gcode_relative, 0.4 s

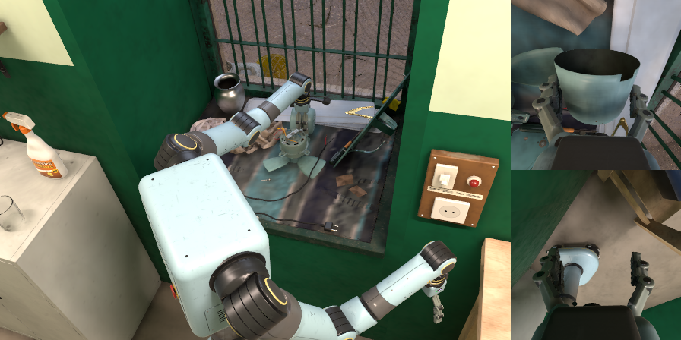R 509 -241 41, -5 0 -100, 0 -100 0, 104. L 602 596 56, 14 16 -98, 63 75 22, 104. Camera -49 -677 1342, 21 65 -73, 90 -43 -12

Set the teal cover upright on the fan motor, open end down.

T2 G91 G1 X0.3 Y-0.1 Z-0.5 A0.0 B0.0 C0.0 S83.4
